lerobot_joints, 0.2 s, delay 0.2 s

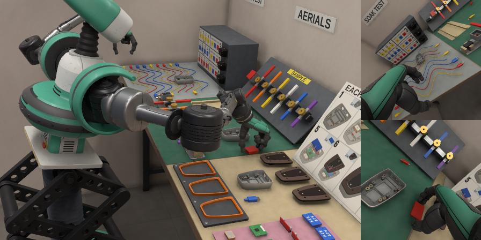R joints 112 69 -106 116 58 -60 62, 558 -261 21, 0 1 -100, 100 -8 0, 49, tips 15 14 125, 24 78 125, 7 79 125, -10 41 66, -21 40 59. L joints 132 111 -91 109 98 -82 -13, 398 503 174, 0 0 -100, -97 23 0, 52, tips 15 -13 124, 24 -80 125, 7 -81 125, -10 -40 66, -22 -39 60. Torso joints 163. Base. Camera -245 -1181 670, 45 79 -42, 88 -48 4
{"right_j1.pos": 112.3, "right_j2.pos": 68.8, "right_j3.pos": -106.1, "right_j4.pos": 115.5, "right_j5.pos": 57.6, "right_j6.pos": -60.4, "right_j7.pos": 61.9, "right_grip.pos": 51, "right_thumb_x.pos": 15.4, "right_thumb_y.pos": 14.2, "right_thumb_z.pos": 124.6, "right_index_x.pos": 23.6, "right_index_y.pos": 77.8, "right_index_z.pos": 125.4, "right_middle_x.pos": 6.6, "right_middle_y.pos": 78.5, "right_middle_z.pos": 125.5, "right_ring_x.pos": -10.3, "right_ring_y.pos": 40.6, "right_ring_z.pos": 65.6, "right_little_x.pos": -21.1, "right_little_y.pos": 39.5, "right_little_z.pos": 59.2, "left_j1.pos": 131.6, "left_j2.pos": 110.5, "left_j3.pos": -90.6, "left_j4.pos": 109.3, "left_j5.pos": 98.0, "left_j6.pos": -81.9, "left_j7.pos": -12.8, "left_grip.pos": 55, "left_thumb_x.pos": 14.7, "left_thumb_y.pos": -12.9, "left_thumb_z.pos": 124.4, "left_index_x.pos": 23.6, "left_index_y.pos": -80.1, "left_index_z.pos": 125.3, "left_middle_x.pos": 6.6, "left_middle_y.pos": -80.5, "left_middle_z.pos": 125.0, "left_ring_x.pos": -9.8, "left_ring_y.pos": -40.4, "left_ring_z.pos": 65.6, "left_little_x.pos": -21.7, "left_little_y.pos": -38.8, "left_little_z.pos": 59.6, "t1.pos": 163.3, "forward.pos": 0.0, "left.pos": 0.0, "turn_left.pos": 0.0}

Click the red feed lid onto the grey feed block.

{"right_j1.pos": 111.8, "right_j2.pos": 68.9, "right_j3.pos": -106.3, "right_j4.pos": 115.6, "right_j5.pos": 56.9, "right_j6.pos": -60.0, "right_j7.pos": 62.4, "right_grip.pos": 37, "right_thumb_x.pos": 15.4, "right_thumb_y.pos": 20.2, "right_thumb_z.pos": 124.6, "right_index_x.pos": 23.6, "right_index_y.pos": 69.8, "right_index_z.pos": 125.4, "right_middle_x.pos": 6.6, "right_middle_y.pos": 70.4, "right_middle_z.pos": 125.5, "right_ring_x.pos": -10.4, "right_ring_y.pos": 40.6, "right_ring_z.pos": 65.1, "right_little_x.pos": -21.4, "right_little_y.pos": 39.5, "right_little_z.pos": 58.5, "left_j1.pos": 131.6, "left_j2.pos": 110.5, "left_j3.pos": -90.5, "left_j4.pos": 109.4, "left_j5.pos": 98.0, "left_j6.pos": -81.9, "left_j7.pos": -12.7, "left_grip.pos": 55, "left_thumb_x.pos": 14.8, "left_thumb_y.pos": -12.4, "left_thumb_z.pos": 124.4, "left_index_x.pos": 23.6, "left_index_y.pos": -80.3, "left_index_z.pos": 125.3, "left_middle_x.pos": 6.5, "left_middle_y.pos": -80.6, "left_middle_z.pos": 125.0, "left_ring_x.pos": -9.8, "left_ring_y.pos": -40.5, "left_ring_z.pos": 65.3, "left_little_x.pos": -21.5, "left_little_y.pos": -38.7, "left_little_z.pos": 59.6, "t1.pos": 163.3, "forward.pos": 0.0, "left.pos": 0.2, "turn_left.pos": 0.0}
